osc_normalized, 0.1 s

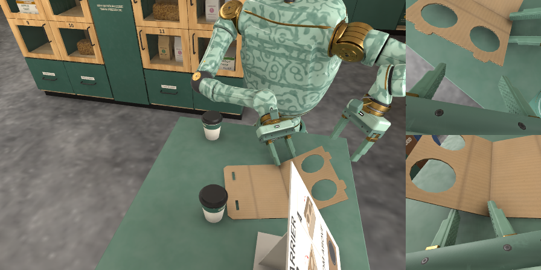R 461 226 19, 45 70 -56, 82 -57 -5, 46. L 407 365 115, 29 -20 -94, -59 -81 0, 86. Base. Camera 1121 464 666, -58 -51 -63, -64 77 -3

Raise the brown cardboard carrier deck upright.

[0.008, -0.008, -0.008, -0.003, -0.009, 0.008, 0.36, 0.001, 0.008, -0.001, -0.062, -0.082, -0.001, -0.56, 0.000, 0.000, 0.000]
